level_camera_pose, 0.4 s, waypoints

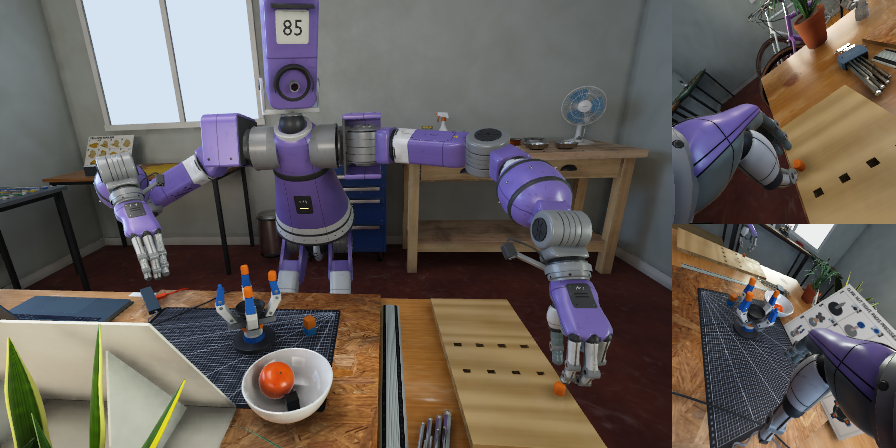R -408 308 711, -1 100 0, 63 1 -77, 96, tips 15 -12 123, 21 106 124, 4 106 125, -13 107 122. L 348 413 470, 1 100 0, 9 0 100, 28, tips 15 -25 124, 23 -68 126, 6 -68 125, -10 -40 66. Base. Camera 479, -1 32 95, 100 4 0
R398577428499600500563501423096t500500500i500500500m500500500r500500500 L587603367501600500509500600028t500500500i500500500m500500500r500500500 B500500500

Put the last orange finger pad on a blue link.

L587612367500600500509500600028m500499500
